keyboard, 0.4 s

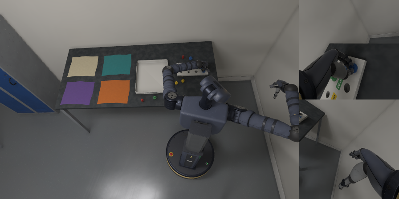R 798 1398 757, 0 100 0, 27 0 96, 96, tips 15 -12 123, 21 106 124, 4 106 125, -13 107 122, -28 104 102. L 369 1684 1175, 0 100 5, -68 3 -73, 5, tips 15 -36 124, 24 -57 125, 6 -53 125, -10 -43 56, -22 -42 51. Base. Camera 1734, -8 88 46, 100 9 0

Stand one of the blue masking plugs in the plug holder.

L> f1 z10 thumb 0 15 4 index 2 -12 3 middle 0 -10 2
